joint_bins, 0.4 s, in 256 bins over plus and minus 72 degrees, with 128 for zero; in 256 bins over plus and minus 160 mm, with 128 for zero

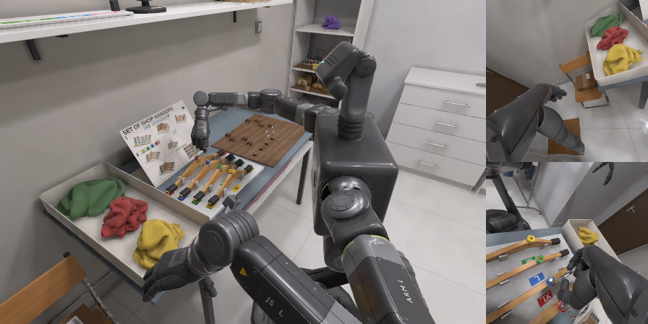R joints 89 49 -83 61 122 -89 -89, 531 -314 173, 0 0 -100, -17 98 0, 10, tips 18 29 106, 18 65 108, 7 44 74, -10 40 66, -21 39 60. L joints 66 101 -42 131 86 -70 36, 356 383 293, 0 0 -100, -100 0 0, 96, tips 15 12 123, 21 -106 124, 4 -106 125, -13 -107 122, -28 -104 102. Torso joints 252. Base. Camera 186 653 806, 15 -81 -57, -98 -18 0

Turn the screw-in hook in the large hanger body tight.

133 152 118 170 105 179 212 28 128 128 128 128 128 128 128 128 128 128 128 128 128 128 128 128 128 128 128 128 128 128 255 128 128 128 128 128 128 128 128 128 128 128 128 128 128 128 127 128 128 128
